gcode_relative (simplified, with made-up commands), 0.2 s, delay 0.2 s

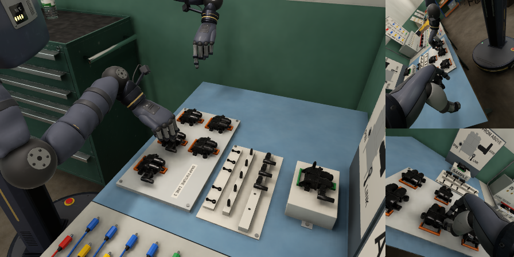R 459 -68 36, 16 8 -98, 87 -49 10, 9, tips 15 29 124, 15 62 124, 7 44 74, -10 40 66, -21 39 60. L 568 296 122, 1 0 -100, 35 94 0, 45, tips 15 -6 124, 15 -88 126, 6 -44 74, -10 -40 66, -22 -39 60. Base. Camera 533 -740 552, 0 81 -59, 100 -1 -2

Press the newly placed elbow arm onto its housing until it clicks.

T1 G91 G1 X2.3 Y-2.0 Z9.9 A0.0 B0.0 C0.0 S13.4
T1 M100 (index) 0.0 0.9 0.5
T2 G91 G1 X0.0 Y0.0 Z0.0 A0.0 B0.0 C0.0 S45.0
